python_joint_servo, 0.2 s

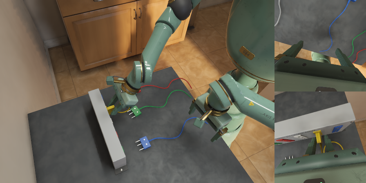R joints 51 7 -63 45 33 -58 70, 636 -136 65, 58 -7 -81, -12 -99 0, 28. L joints 44 25 -64 99 88 -118 101, 397 109 119, 0 0 -100, 0 -100 0, 110. Torso joints 494. Camera 756 243 749, -30 -48 -82, -87 50 2
right.servo_j([0.888, 0.125, -1.096, 0.783, 0.577, -1.010, 1.228])
right.gripper.move(0.028)
left.servo_j([0.769, 0.441, -1.125, 1.720, 1.541, -2.064, 1.762])
left.gripper.move(0.110)
torso.move(0.494)

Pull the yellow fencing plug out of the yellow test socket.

right.servo_j([0.895, 0.107, -1.100, 0.733, 0.570, -0.972, 1.209])
left.servo_j([0.769, 0.441, -1.124, 1.719, 1.541, -2.063, 1.761])
